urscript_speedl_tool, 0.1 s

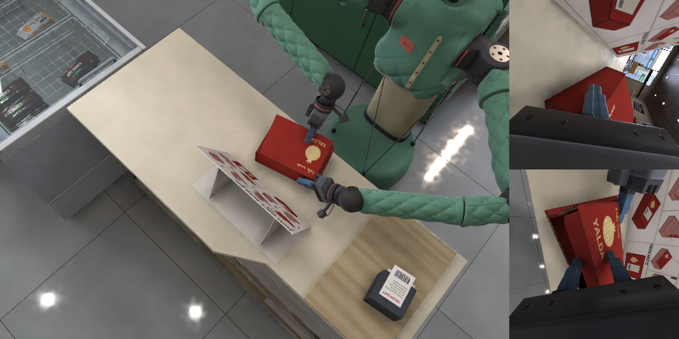R 271 1357 778, -21 90 -39, -42 -44 -79, 47. L 244 1447 640, -73 47 51, -41 -88 23, 0. Base. Camera 1499, 5 90 43, 100 -5 0

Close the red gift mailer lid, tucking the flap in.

speedl(in_tool([0.001, -0.031, 0.029, -0.51, 0.00, 0.05]), a=5) # right
rq_move(149) # right
speedl(in_tool([0.000, 0.000, 0.000, 0.00, 0.00, 0.00]), a=5) # left
rq_move(255) # left
set_base([0.000, 0.000, 0.00])
